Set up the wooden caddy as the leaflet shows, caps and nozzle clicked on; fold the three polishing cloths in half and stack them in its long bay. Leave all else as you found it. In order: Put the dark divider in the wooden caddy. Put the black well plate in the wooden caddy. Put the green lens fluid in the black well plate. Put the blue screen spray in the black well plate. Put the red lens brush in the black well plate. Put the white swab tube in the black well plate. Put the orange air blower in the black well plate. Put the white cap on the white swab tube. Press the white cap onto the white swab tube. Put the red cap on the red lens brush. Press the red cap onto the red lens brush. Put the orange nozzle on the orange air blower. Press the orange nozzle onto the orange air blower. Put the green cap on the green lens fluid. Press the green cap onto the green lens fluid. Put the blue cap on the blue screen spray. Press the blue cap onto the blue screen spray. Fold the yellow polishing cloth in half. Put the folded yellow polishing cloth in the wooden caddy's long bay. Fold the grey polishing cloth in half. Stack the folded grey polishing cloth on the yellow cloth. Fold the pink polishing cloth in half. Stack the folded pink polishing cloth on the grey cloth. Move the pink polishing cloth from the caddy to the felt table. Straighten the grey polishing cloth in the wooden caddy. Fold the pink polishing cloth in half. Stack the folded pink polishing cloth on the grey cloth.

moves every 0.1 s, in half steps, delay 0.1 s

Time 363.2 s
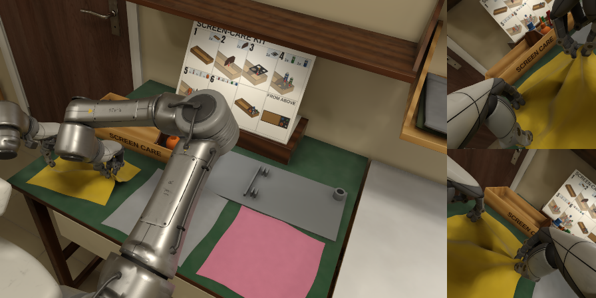C541 R437687434501600502535498593000t518546633i526562635m507562635r489547560e504603388 L396695456501600502443503418044t514479633i525418635m507418634r489457569e312696412

Rt501513495 Lt500493499m500503500r500500497
Rt501513495 Lt499498500i500501500r500500499
Rt501513495 Lt499504501i500497501m500497501r500500502
Rt501513495 Lt498509501i501494501m500494501r500500505
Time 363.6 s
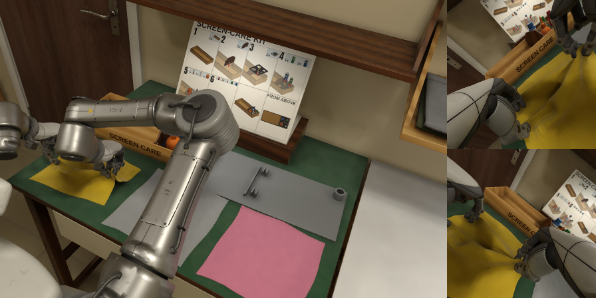C541 R437687434501600502536498593000t518546633i526562635m507562635r489547560e504603388 L396696456502600503443503418034t515472633i525421635m507422634r489457566e312696412

Rt501513495 Lt498510501m500494501r500500505
Rt501513495 Lt498512501
Rt501513495 Lt498513501
Rt501513495 Lt498513502
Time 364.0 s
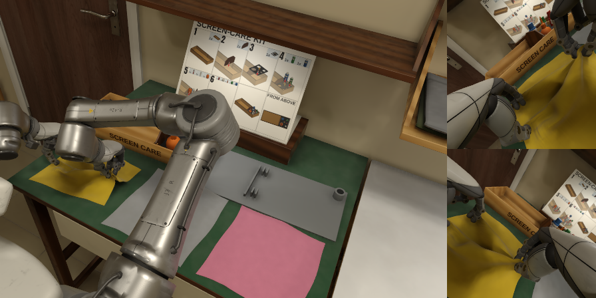C541 R437687434501600502536498593000t518546633i526562635m507562635r489547560e504603388 L396695456502600503443503418044t514477633i526417635m507416635r489457571e312696412

Rt501513495 Li500501500m500501500
Rt501513495
Rt501513495 Lm500500501
Rt501513495 Lt500501500i500502500m500503500
Rt501513495 Lt500495500i499503500r500500499
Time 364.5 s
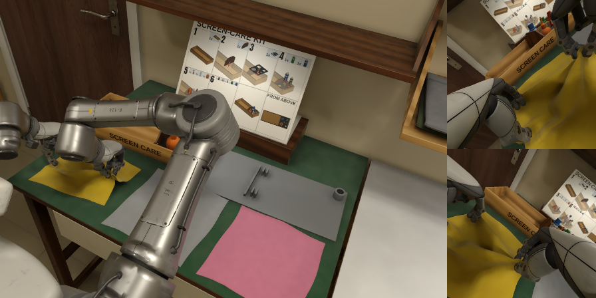C541 R437687434501600502536498593000t518546633i526562635m507562635r489547560e504603388 L396695456502600503443503418046t514479634i526418635m507417636r489457571e312696412

Rt501513495 Lt501488498i499506499m500506498r500500497
Rt501513495 Lt501483497i499509499m500508498
Rt501513495 Lt501483497r500500497
Rt501513495 Lt501487497i500506499m500506499r500500497
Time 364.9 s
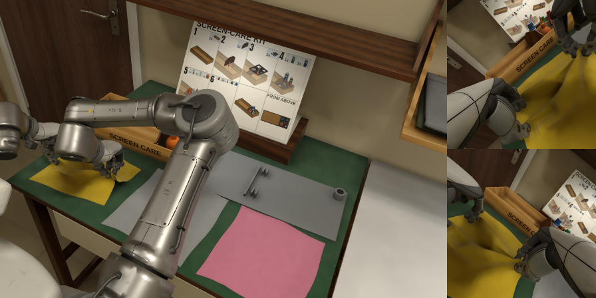C541 R436687434501600502535498593000t518546633i526562635m507562635r489547560e504603388 L396696456502600503443503418024t516466632i525426635m507426633r489457568e312696412

Rt501513495 Lt499496500m500503500r500500497
Rt501513495 Lt499502501i500502500m500501501r500500497
Rt501513495 Lt498505502r500499497
Rt501513495 Lt498505502
